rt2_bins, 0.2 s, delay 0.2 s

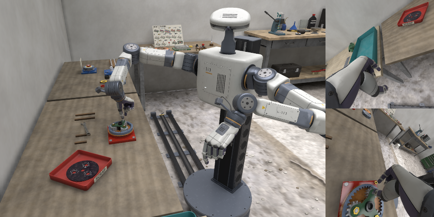R 464 -345 91, 1 0 -100, -88 -48 -1, 10, tips 15 29 125, 15 64 126, 7 44 74, -10 40 66, -22 39 60. L 495 276 162, 0 0 -100, -99 17 0, 32, tips 15 -14 124, 15 -79 126, 6 -43 74, -9 -40 66, -21 -39 60. Base. Camera 1109 682 705, -61 -67 -44, -74 67 -1

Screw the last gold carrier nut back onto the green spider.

0 119 126 126 130 129 212 228 128 128 128 128 128 128 128 128 128 128 128 128 128 128 128 128 128 128 128 128 128 170 128 128 128 128 128 128 128 128 128 128 128 128 128 128 128 128 128 128
